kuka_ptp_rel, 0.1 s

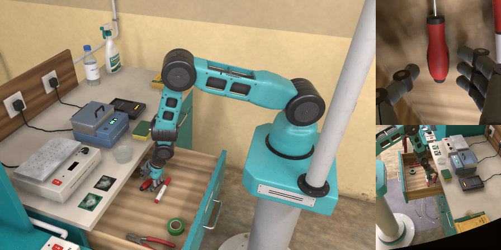R joints -19 69 108 7 -17 -145, 513 134 36, 37 0 -93, -90 26 -36, 40, tips 0 -28 122, 19 26 123, 0 27 123, -19 26 123. Camera 84 858 921, 27 -76 -59, -94 -34 0

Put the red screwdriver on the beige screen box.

PTP_REL {A1 0.02, A2 0.12, A3 -0.12, A4 -0.01, A5 0.00, A6 -0.02}
